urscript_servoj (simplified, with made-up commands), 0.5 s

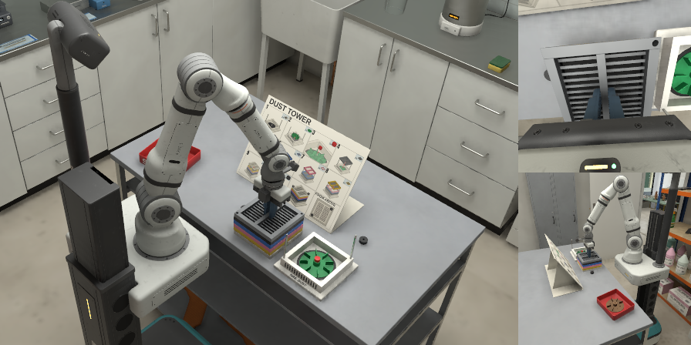R joints 27 12 137 0 31 -28, 363 -157 943, 0 0 -100, 1 -100 0, 11. Torso joints 513. Base. Camera -716 -1026 2283, 58 50 -65, 68 -73 6
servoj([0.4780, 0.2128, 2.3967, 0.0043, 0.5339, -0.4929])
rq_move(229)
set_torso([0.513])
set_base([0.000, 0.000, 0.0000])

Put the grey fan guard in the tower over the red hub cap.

servoj([0.4991, 0.1225, 2.3498, 0.0037, 0.6712, -0.5134])
rq_move(237)
set_base([0.000, 0.000, -0.0002])
